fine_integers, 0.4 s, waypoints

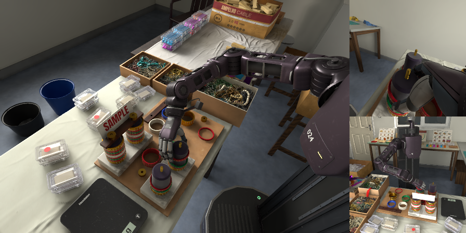R 469 -53 117, -37 29 -88, 53 84 6, 68, tips 16 2 105, 18 87 105, 5 77 105, -11 85 102, -23 85 88. Base. Camera 497 326 693, -1 -68 -73, -99 -7 8
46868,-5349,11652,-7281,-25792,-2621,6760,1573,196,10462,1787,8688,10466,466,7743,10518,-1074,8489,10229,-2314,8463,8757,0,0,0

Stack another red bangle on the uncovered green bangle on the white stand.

46952,-5448,10040,-6730,-23807,-3466,5314,1451,1421,10465,1783,8693,10464,477,6603,10415,-1078,8492,10226,-2309,8511,8713,2,10,0
